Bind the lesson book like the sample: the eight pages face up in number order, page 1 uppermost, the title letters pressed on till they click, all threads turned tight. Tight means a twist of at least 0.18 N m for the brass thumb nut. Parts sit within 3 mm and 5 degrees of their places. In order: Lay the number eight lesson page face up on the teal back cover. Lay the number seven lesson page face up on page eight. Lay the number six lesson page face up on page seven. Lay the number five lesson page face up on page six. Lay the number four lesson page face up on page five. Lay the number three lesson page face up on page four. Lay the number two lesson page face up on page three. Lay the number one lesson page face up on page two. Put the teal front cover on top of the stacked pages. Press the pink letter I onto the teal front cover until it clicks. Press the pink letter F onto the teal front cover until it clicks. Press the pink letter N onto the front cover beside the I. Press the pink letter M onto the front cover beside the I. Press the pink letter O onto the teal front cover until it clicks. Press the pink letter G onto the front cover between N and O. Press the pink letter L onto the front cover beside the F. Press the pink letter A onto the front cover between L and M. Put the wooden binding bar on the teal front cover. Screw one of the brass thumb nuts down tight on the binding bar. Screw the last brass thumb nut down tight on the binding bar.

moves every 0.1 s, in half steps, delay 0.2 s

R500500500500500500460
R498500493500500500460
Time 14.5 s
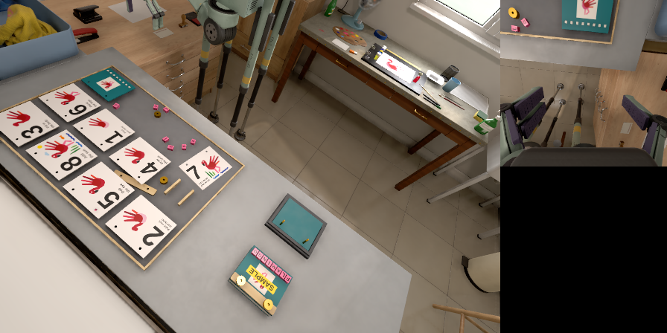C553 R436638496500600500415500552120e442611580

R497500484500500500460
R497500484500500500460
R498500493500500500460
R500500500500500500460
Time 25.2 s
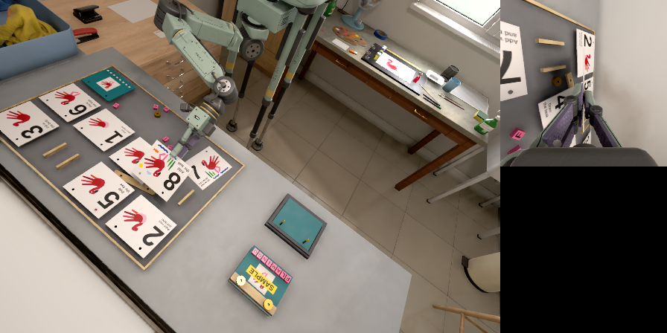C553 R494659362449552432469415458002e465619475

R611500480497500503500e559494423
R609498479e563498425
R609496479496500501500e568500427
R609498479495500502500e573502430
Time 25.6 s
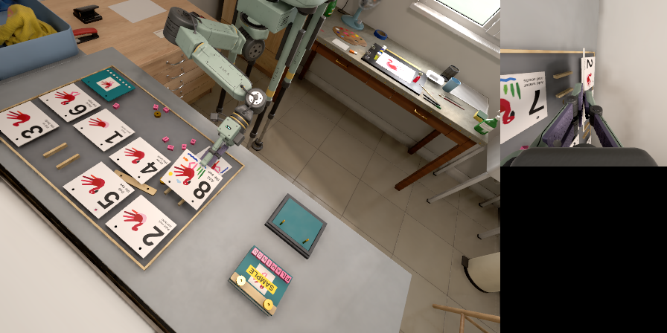C553 R515659358448550431470413460002e477618458

R612498478e579504432
R612498478497500503500e584506436
R611498480495500502500e588506442
R611500480e593508448
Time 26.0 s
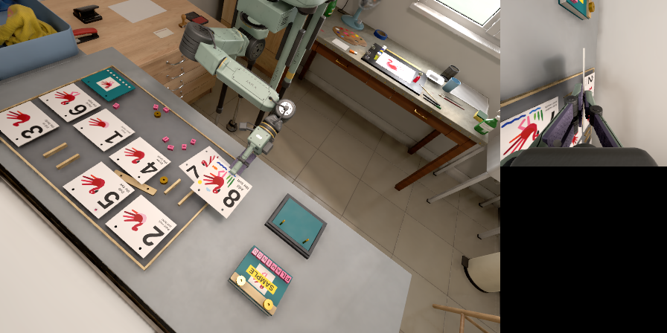C553 R538659354447547430472412462002e494619444

R611498480497498503500e595510453
R609498479497498503500e600514457
R612496478495498502500e604514463
R609498479495500502500e606512472
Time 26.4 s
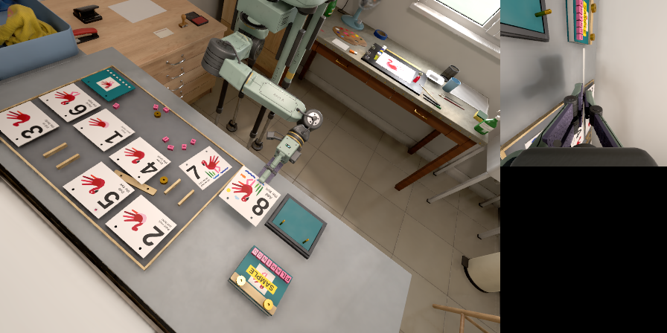C553 R564658348446544428474410464002e514621433

R609500479492500504500e610514477
R612506478488498509500e614522483
R607510479483498513500e618528491
R605516480477498517500e621534498
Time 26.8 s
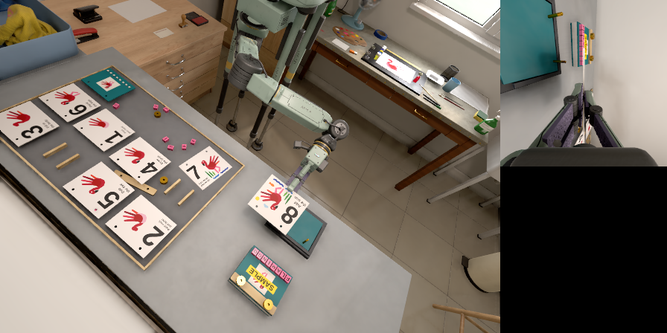C553 R584659344444539427477408469002e537624428

R593520482472498520500
R570526487475498517500
R546530491483498511500
R519520494492498506500
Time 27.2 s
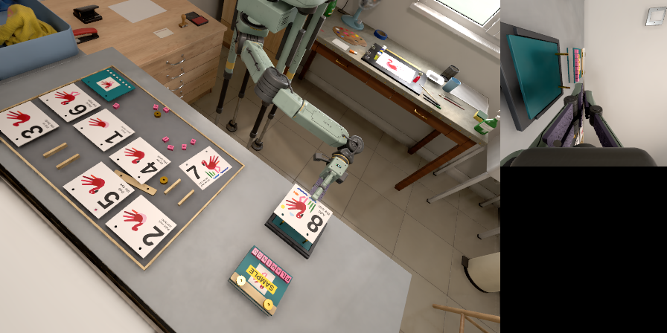C553 R604663340440517422490401486002e560633428

R506508496
hold
hold
hold
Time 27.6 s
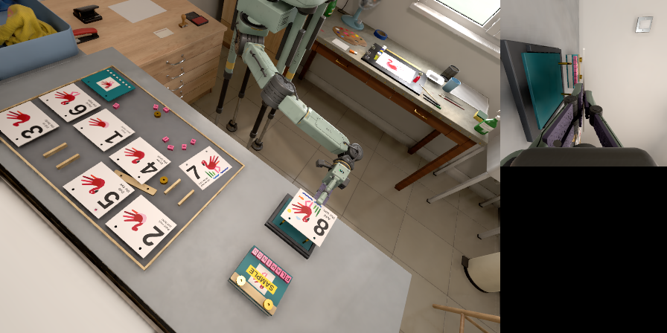C553 R606665339441515421491401488002e564636428

R498516506
R497530509499502502500
R497536508
R498530506
R499522504
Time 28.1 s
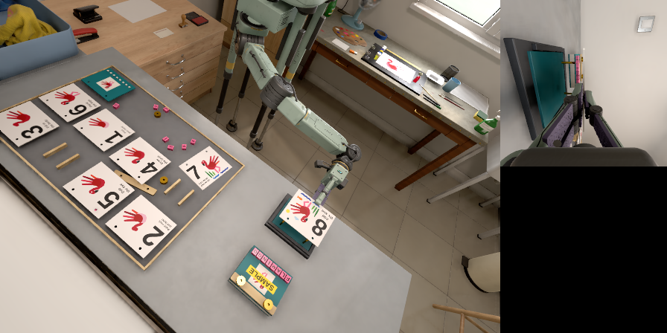C553 R606669341440514421492401488002e564638428

R499516502
R500516500
R500520500
R500528500e506506502
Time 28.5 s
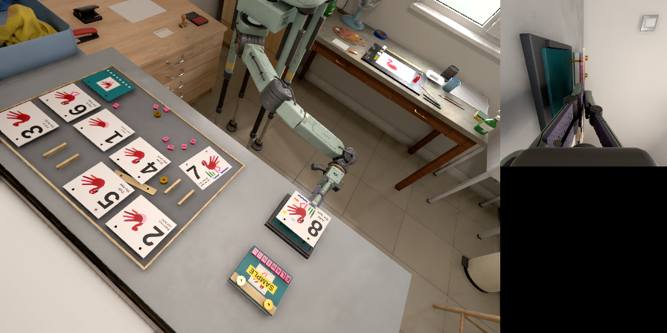C553 R605674341440514421492401489002e564641428

R500530500e506508502
R500526500
R500526500
R500516500
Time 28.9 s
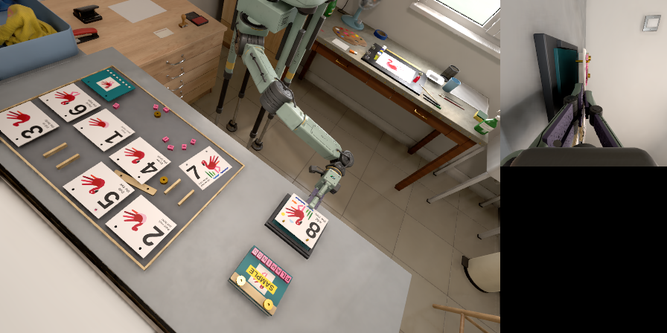C553 R605679341440514421492401489002e565643428

R500506500
hold
hold
R500498500500500500510
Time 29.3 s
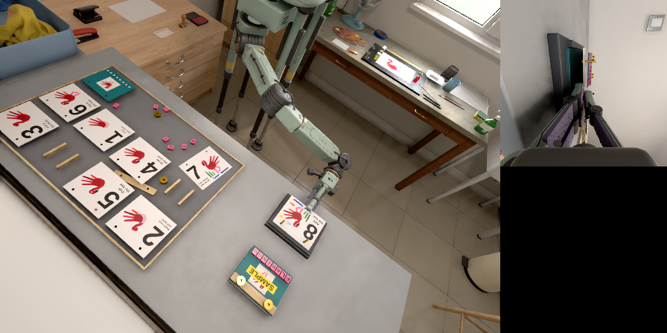C553 R605682341440514421492401489002e566645428

R500498500500500500507
hold
hold
hold
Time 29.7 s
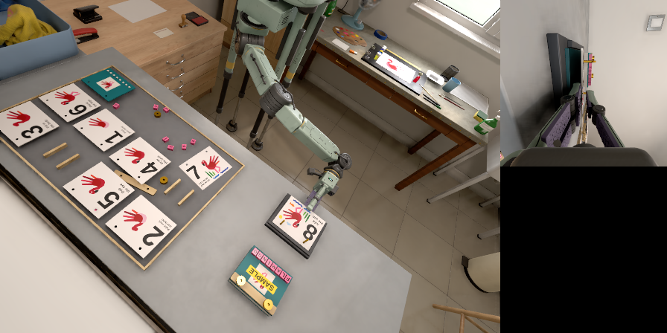C553 R605682341440514421492401488013e565645428

hold
R501500503
R504500506
R509500512
R512500515
R511488517503500497500
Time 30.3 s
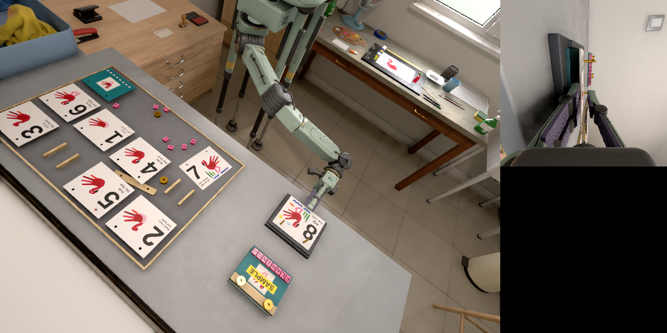C553 R606682342440514421492401489013e566645428

R509466516508500494500
R488442515514500490507
R458430511521500484500e429434490
R430426507526500480515
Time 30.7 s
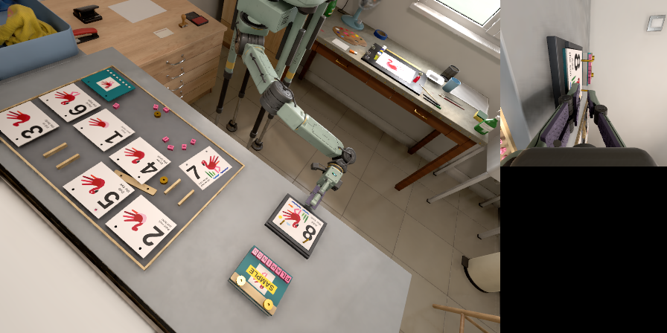C553 R607676346441521422488402483014e563640428

R416434509530502476500
R405448511533506472516
R397466516541510463500e383470507
R394488524546514455525e386486511
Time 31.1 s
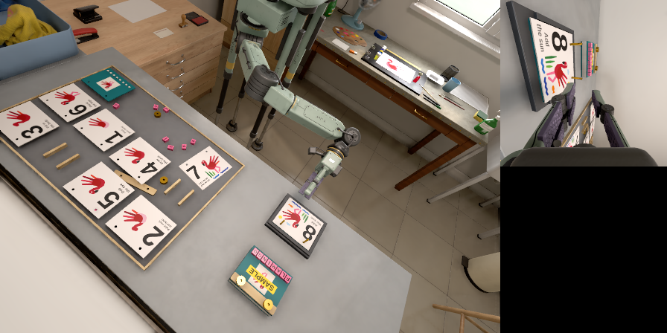C553 R591662348446546429471411464032e541627427

R390504529550520448500e388492518
R395518533551524446525e396498523
R396524535549528445500e401504527
R394526537547536445522e407510529
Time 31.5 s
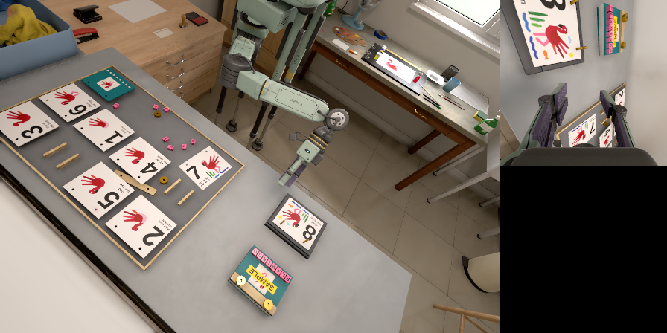C553 R570662354462582456439443445064e518625431

R398528536540548448500e416504534
R406526532528564457515e427506532
R420522527514576471500e439512529
R431522522506584483506e449516524
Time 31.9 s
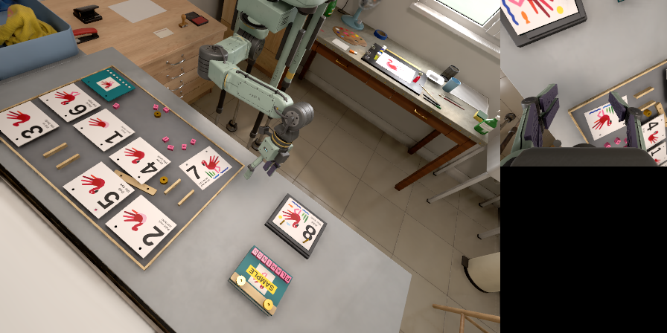C553 R549667362488599489409485461092e500626437

R440520519503586491500e458514523
R443520518502588494507e462512523
R443520518499588496500e462510523
R443518518499588497507e461512526
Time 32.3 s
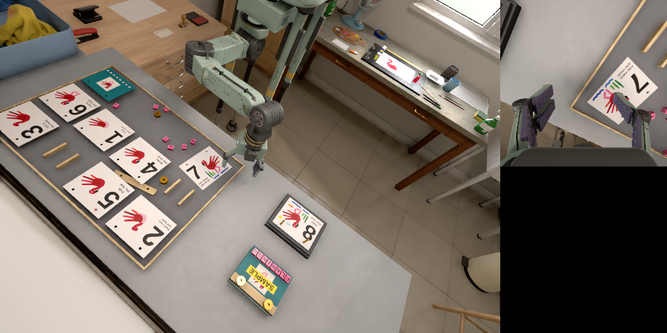C553 R536671366494600497402495521101e491629442

R445518519499586496500e463510525
R445520517499588496507e465508526
R443520518499588496500e465506528
R445518517499586496506
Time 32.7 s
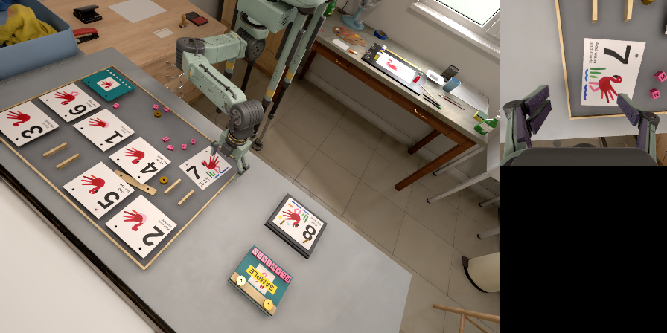C553 R524675370496600499434498575111e483631448

R450518516499582496500
R457524514499568496503
R473534510501542498500
R486534504501522498500e488514511
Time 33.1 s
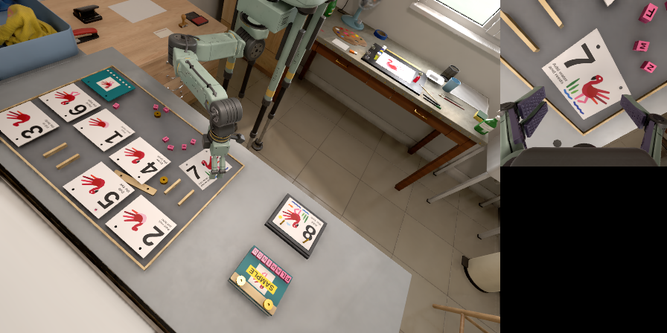C553 R512681374499600500490500599118e476634454

R496518501500508500500
hold
hold
hold
